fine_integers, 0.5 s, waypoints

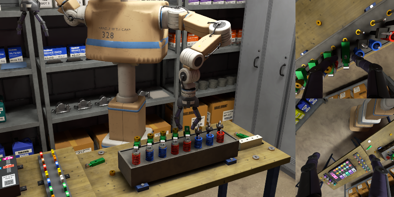R 312 -355 1362, 0 0 -100, 0 100 0, 126, tips 0 -74 146, 0 74 147. L 361 393 993, 0 0 -100, -18 98 0, 34, tips 0 26 146, 0 -25 147. Base. Camera 1574 528 1582, -91 -23 -35, -25 97 0
31180,-35471,136232,-16,-31395,2,12610,0,-7438,14612,0,7363,14674,36145,39306,99259,2833,-31286,-13,3442,0,2578,14612,0,-2524,14684,0,0,0

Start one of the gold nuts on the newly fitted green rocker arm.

31141,-35493,136238,-14,-31400,-21,12610,0,-7436,14613,0,7361,14675,32034,32538,99039,8988,-30070,42,3441,0,2649,14560,0,-2512,14690,15,-24,-10
